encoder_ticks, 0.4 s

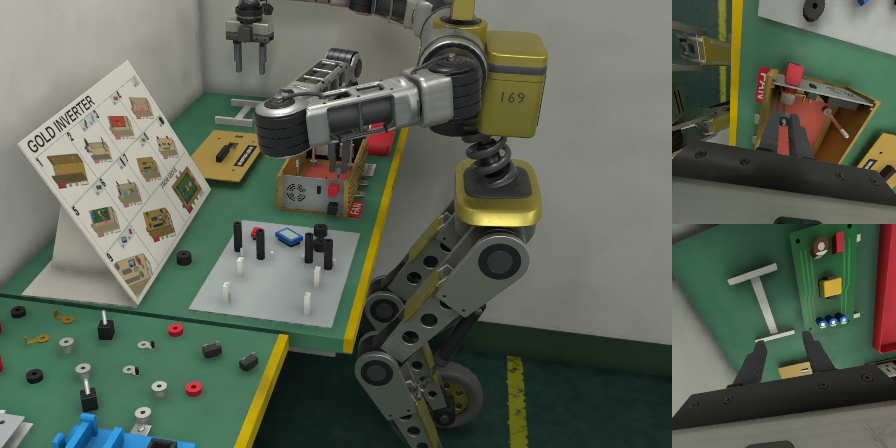R joints 92 50 -86 68 89 -95 -66, 536 -367 138, 0 0 -100, -99 10 0, 50. L joints 81 30 -87 137 84 -94 13, 255 71 84, 0 0 -100, 100 -5 0, 14. Torso joints 362. Base. Camera 104 1457 710, 10 -87 -48, -99 -13 3
3092,2616,1070,2821,3061,964,1294,50,2972,2388,1060,3601,2999,973,2199,14,362,0,0,2048

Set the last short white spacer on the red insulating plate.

3092,2616,1070,2821,3061,964,1294,50,2910,2393,989,3582,2889,1009,2182,0,362,0,0,2048
